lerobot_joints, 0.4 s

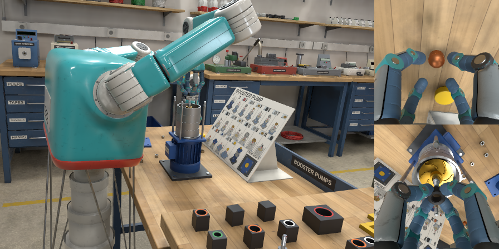R joints 124 40 -83 107 123 -82 5, 340 -28 292, 0 0 -100, 11 99 0, 15, tips 0 -15 122, 15 0 122, 0 14 123, -14 0 122. L joints 89 60 -103 72 -72 66 73, 559 376 48, -1 1 -100, 67 74 0, 42, tips 0 28 123, 28 0 123, 0 -27 123, -27 0 123. Torso joints 351. Base. Camera -183 -1047 498, 44 86 -27, 90 -44 7
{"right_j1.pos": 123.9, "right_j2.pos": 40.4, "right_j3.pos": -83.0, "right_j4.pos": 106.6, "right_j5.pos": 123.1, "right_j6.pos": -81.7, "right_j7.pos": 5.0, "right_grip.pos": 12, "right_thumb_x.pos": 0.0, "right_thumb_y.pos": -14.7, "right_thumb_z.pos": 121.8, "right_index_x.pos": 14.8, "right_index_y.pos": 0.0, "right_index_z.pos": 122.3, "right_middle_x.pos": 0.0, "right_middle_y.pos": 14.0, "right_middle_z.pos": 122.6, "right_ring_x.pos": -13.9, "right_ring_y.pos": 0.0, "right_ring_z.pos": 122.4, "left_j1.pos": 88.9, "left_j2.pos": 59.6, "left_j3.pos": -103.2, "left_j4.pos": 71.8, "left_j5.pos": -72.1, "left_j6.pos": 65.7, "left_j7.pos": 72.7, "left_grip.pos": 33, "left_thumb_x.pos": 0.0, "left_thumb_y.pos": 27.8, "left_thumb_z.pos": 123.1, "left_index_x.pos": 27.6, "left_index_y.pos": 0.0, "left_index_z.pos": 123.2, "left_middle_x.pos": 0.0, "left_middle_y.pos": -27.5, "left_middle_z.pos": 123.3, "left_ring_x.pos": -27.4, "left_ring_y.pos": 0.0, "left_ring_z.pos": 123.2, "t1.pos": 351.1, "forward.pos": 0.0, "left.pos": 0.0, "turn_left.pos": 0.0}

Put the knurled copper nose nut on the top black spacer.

{"right_j1.pos": 123.4, "right_j2.pos": 40.4, "right_j3.pos": -83.3, "right_j4.pos": 107.0, "right_j5.pos": 122.5, "right_j6.pos": -81.2, "right_j7.pos": 5.2, "right_grip.pos": 0, "right_thumb_x.pos": 0.0, "right_thumb_y.pos": -4.1, "right_thumb_z.pos": 115.8, "right_index_x.pos": -2.2, "right_index_y.pos": -1.0, "right_index_z.pos": 113.3, "right_middle_x.pos": 0.0, "right_middle_y.pos": -4.4, "right_middle_z.pos": 112.1, "right_ring_x.pos": 3.1, "right_ring_y.pos": -1.0, "right_ring_z.pos": 112.4, "left_j1.pos": 87.8, "left_j2.pos": 58.9, "left_j3.pos": -103.4, "left_j4.pos": 71.3, "left_j5.pos": -72.6, "left_j6.pos": 64.5, "left_j7.pos": 72.7, "left_grip.pos": 33, "left_thumb_x.pos": 0.0, "left_thumb_y.pos": 27.9, "left_thumb_z.pos": 123.0, "left_index_x.pos": 27.1, "left_index_y.pos": 0.0, "left_index_z.pos": 123.1, "left_middle_x.pos": 0.0, "left_middle_y.pos": -27.0, "left_middle_z.pos": 123.2, "left_ring_x.pos": -26.9, "left_ring_y.pos": 0.0, "left_ring_z.pos": 123.2, "t1.pos": 351.1, "forward.pos": 0.0, "left.pos": 0.0, "turn_left.pos": 0.0}
